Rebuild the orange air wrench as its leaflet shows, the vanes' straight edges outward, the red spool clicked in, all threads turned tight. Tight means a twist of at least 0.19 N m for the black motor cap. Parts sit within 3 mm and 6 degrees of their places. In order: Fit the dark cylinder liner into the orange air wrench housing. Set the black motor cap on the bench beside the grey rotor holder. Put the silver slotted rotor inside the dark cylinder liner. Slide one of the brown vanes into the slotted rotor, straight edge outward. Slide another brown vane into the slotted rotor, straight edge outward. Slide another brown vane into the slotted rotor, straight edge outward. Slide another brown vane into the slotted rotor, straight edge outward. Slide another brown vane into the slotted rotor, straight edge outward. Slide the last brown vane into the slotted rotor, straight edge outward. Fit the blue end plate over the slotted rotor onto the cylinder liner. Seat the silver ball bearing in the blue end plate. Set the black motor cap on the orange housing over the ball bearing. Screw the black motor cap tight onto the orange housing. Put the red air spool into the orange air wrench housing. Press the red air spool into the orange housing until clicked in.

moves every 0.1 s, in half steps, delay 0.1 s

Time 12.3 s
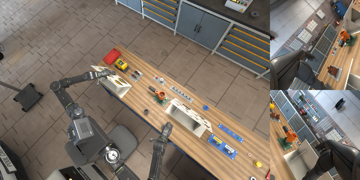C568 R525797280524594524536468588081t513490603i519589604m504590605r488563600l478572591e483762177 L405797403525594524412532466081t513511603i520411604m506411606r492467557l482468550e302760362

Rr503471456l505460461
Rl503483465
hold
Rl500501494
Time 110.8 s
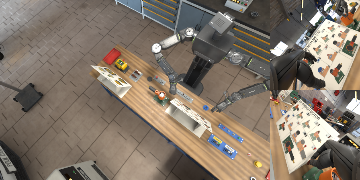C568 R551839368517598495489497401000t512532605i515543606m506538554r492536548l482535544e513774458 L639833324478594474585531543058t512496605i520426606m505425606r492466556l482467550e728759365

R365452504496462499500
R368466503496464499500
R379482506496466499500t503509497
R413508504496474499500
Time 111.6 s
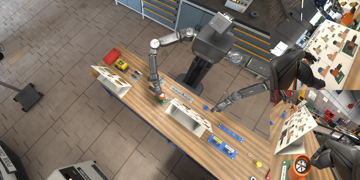C568 R522836369518598497517494402000t513532605i515543606m506538554r492536548l482535544e512773464 L638833324478594474585531543058t512496605i520426606m505425606r492466556l482467550e729759365

hold
hold
hold
R503508499503500502500
R504516498507500504500
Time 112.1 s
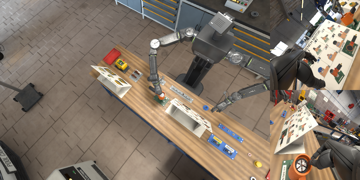C568 R522836369518598497517494402000t513532605i515543606m506538554r492536548l482535544e512773463 L639833324478594474585531543058t512496605i520426606m505425606r492466556l482467550e728759365

R504526498509500504500
R503528499
R502530501503500502500
R501528503
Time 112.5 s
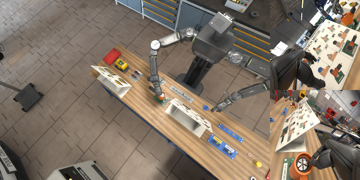C568 R522840368516599502517499402000t513532605i515543606m506538554r492536548l482535544e512774460 L639833324478594474585531543058t512496605i520426606m505425606r492466556l482467550e728759365

R501520503
hold
R501502503
hold
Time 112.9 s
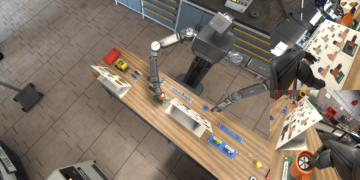C568 R522844368516599502517499402000t513532605i515543606m506538554r492536548l482535544e513775460 L639833324478594474585531543058t512496605i520426606m505425606r492466556l482467550e729759365

hold
R501508503
R501516503t503507498i500494498
R501522503t501502499i500498499
R501522503t500499500i500501500
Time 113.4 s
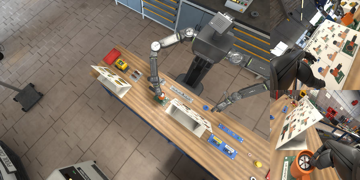C568 R522845368516599502517499402000t513532605i514543606m506538554r492536548l482535544e513777460 L639833324478594474585531543058t512496605i520426606m505425606r492466556l482467550e729759365

Rt500499500
R501504503t500499500i500503501
Rt500499500i500504501
Rt500495499i499510500m500500501r500500501l500500501
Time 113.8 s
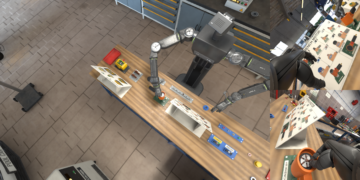C568 R522848368516599502517499402000t513529605i515544606m506538554r492536548l482535544e513778459 L639833324478594474585531543058t512496605i520426606m505425606r492466556l482467550e729759365

Rt500494499i499510499m500499504r500500503l500498502
Rt500496500i498508499m500499506l500498504
Rt500499500i499504500m500499506r500500503
Ri499501500m500500502r500498503l500500503
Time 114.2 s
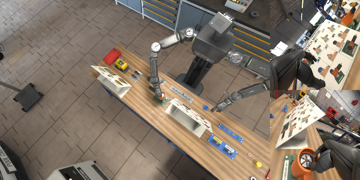C568 R522848368516599502517499402008t513524604i514552605m506537557r492535551l482533546e513778459 L639833324478594474585531543058t512496605i520426606m505425606r492466556l482467550e729759365

R501488503t500501500m500500502r500498503l500500502
R501472503m499500502r500499503e496478502
R514460504500506500500l500500501
R536456507499514502500l501500501
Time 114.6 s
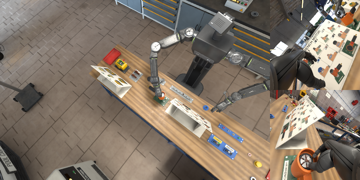C568 R522845368515599502517499402007t513525604i513553605m505536561r492534555l482533549e513775460 L639833324478594474585531543058t512496605i520426606m505425606r492466556l482467550e728759365

R568468514499524504500
R599486520501534506500
R622506526503538507500
R632518525501542506500
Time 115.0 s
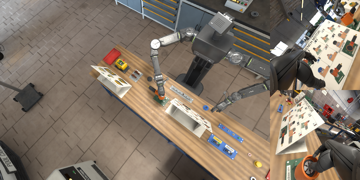C568 R531841370513599500506500400007t513525604i513553605m505536562r492534555l482533550e512768460 L639833324478594474585531543058t512496605i520426606m505425606r492466556l482467550e729759365

R631526523500544507500
R626532519497546508500
R625538518497546508500
R624544520498546506500
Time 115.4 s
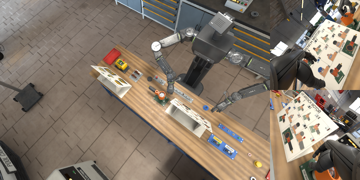C568 R555846374508600499479501402007t513525604i513553605m505536562r492534555l482533550e515778454 L639833324478594474585531543058t512496605i520426606m505425606r492466556l482467550e728759365

R621554520501546506500
R618564521503546507500e575578408
R608574519504544508500e585550393
R594586517504542508500e595500368
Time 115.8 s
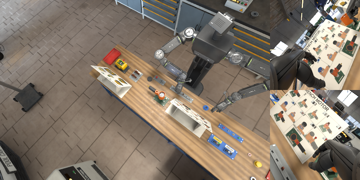C568 R574855377504600498455500411007t513525604i513553605m505536562r492534555l482533550e526791440 L639833324479594474585531543058t512496605i520426606m505425606r492466556l482467550e728759365

R566586513503536507500e593480379
R538578508501528506500e575488413
R516564506502520504500e550508457
R504552505
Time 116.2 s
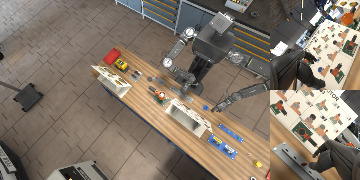C568 R585869378500600499438500421007t513525604i513553605m505536562r492534555l482533550e539790425 L639833324478594474585531543058t512496605i520426606m505425606r492466556l482467550e728759365

R501536506
R499520504
hold
hold
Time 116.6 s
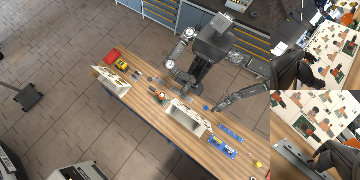C568 R585875378500600500436500424007t513525604i513553605m505536562r492534555l482533550e541793424 L639833324478594474585531543058t512496605i520426606m505425606r492466556l482467550e728759365

hold
hold
R498500503
R495502504t500503500i500498500
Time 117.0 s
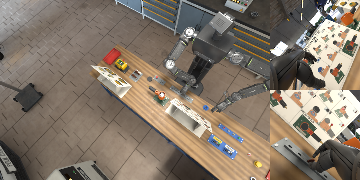C568 R585875378500600500436500423007t513525604i513553605m505536562r492534555l482533550e541793424 L639833324478594474585531543058t512496605i520426606m505425606r492466556l482467550e728759365

Rt500505500i500496500
Ri500496500
Rt500505500i501495500
Rt500504500i501495500
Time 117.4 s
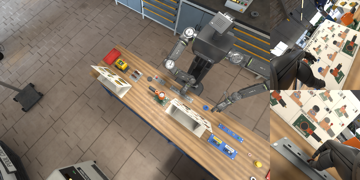C568 R585876378500600500436500423000t513530605i513549605m505536562r492534555l482533550e541793425 L639833324478594474585531543058t512496605i520426606m505425606r492466556l482467550e728759365

Rt500504500i501495500
Rt500505500i500495500
Rt500503500
Rt500505498i500495498m500500499r500500499
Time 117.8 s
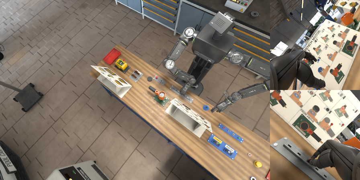C568 R585875378500600500436500423000t513533605i513546606m505536562r492534555l482533550e541793425 L639833324478594474585531543058t512496605i520426606m505425606r492466556l482467550e728759365

Rt501507497i502492497m501500497r500500497l500500498
R501498503
R501488503t501510497i502491497m500500497
R501478503m500500497r500500498l500500498
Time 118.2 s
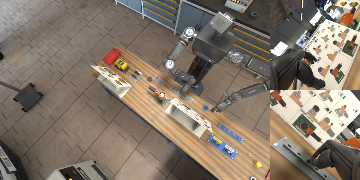C568 R585875378500600500436500423000t513534604i515545606m505536559r492534553l482533548e541793425 L639833324478594474585531543058t512496605i520426606m505425606r492466556l482467550e728759365

R499472502498498499500r500500498
R498470503498494499500
R493464503499486502500m500500498r500500498l501501498e481466499
R487458501499476502500e473452501
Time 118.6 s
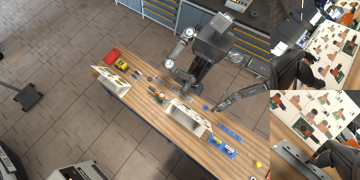C568 R585870378500600499438500422000t513534605i515545606m505537556r492534551l482533546e538790425 L639833324478594474585531543058t512496605i520426606m505425606r492466556l482467550e728759365

R477454499499464502500e462442511
R469450496500458500500m500501499r500501499l500501499e450448529
R460450495499454502500e440450544
R454450493497452501500
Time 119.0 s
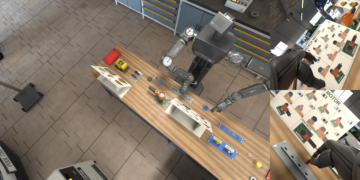C568 R580863377500600499456499410000t512535605i515545606m505537555r492535549l482534544e531782428 L639833324478594474585531543058t512496605i520426606m505425606r492466556l482467550e728759365

R451452494497450501500
R450452493497450501500t502508497r499501499
R450454493497450501500
R450454493498452499500e467424538
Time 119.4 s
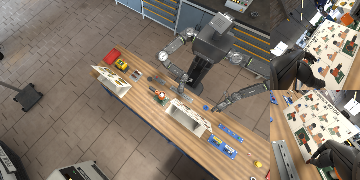C568 R572855376499600498483498401000t513534604i515545606m505537555r491535548l482535544e523771436 L639833324478594474585531543058t512496605i520426606m505425606r492466556l482467550e728759365

R448456492498452499500e477418531
R446458491498452499500e487416523
R445460492498452499500e491420521
R445460492498452499500e501420513
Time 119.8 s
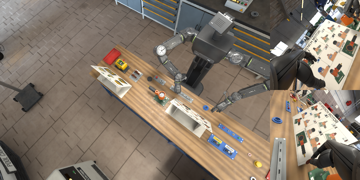C568 R565849374500600497508497400000t513534604i515545606m505537555r491535548l482535544e520761440 L639833324478594474585531543058t512496605i520426606m505425606r492466556l482467550e728759365

R443460491498452499500e507420507
R443462491497452501500e517426497
R446464491497456498500
R452464489495458497500e516452494
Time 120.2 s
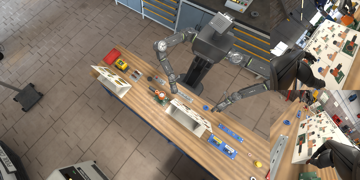C568 R555843372502600495537495407000t513534604i515545606m505537555r491535548l482535544e521746442 L639833324478594474585531543058t512496605i520426606m505425606r492466556l482467550e729759365

R451468491497458498500e506474502
R447470493500456500500e497494508
R440472496502454501500e489512512
R438472495502452501500e487524513
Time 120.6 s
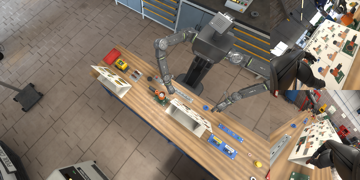C568 R546837370504600495559493419000t513534604i515545606m505537555r491535548l482535544e521744443 L639833324478594474585531543058t512496605i520426606m505425606r492466556l482467550e728759365

R437472494500452500500e486534510
R438474492498452499500t503508498e488544504
R436478491498452499500e493554493
R435480490498452499500e499558483
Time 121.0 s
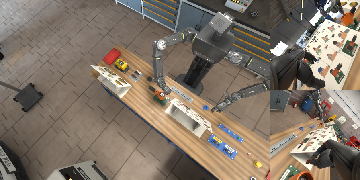C568 R536833368506600496579493439000t514534605i515545606m505537555r491535548l482535544e519750444 L639833324478594474585531543058t512496605i520426606m505425606r492466556l482467550e728759365

R436490491498452499500e508564469
R442502493498454499500e517570461
R456516494498462499500
R474526499500472500500
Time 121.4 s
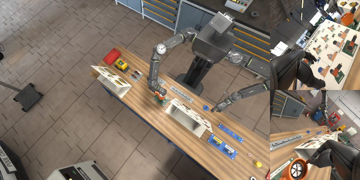C568 R526833366507600496592492461000t514534605i515545606m505537555r491535548l482535544e521761439 L639833324478594474585531543058t512496605i520426606m505425606r492466556l482467550e729759365

R490524501500484500500
R498516503
hold
hold
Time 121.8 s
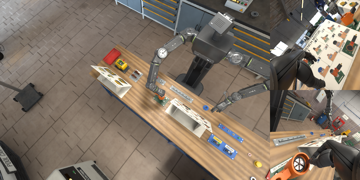C568 R525836366508600497594492468000t514534605i515545606m505537555r491535548l482535544e523765435 L639833324478594474585531543058t512496605i520426606m505425606r492466556l482467550e729759365

hold
R501510503
R501522503497500501500
R501530503
R501530503
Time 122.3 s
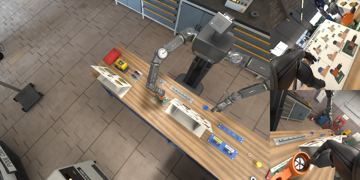C568 R525838366508600497594492468000t514534605i515545606m505537555r491535548l482535544e523767435 L639833324478594474585531543058t512496605i520426606m505425606r492466556l482467550e729759365

R499528504
R501526506
R499518504
hold
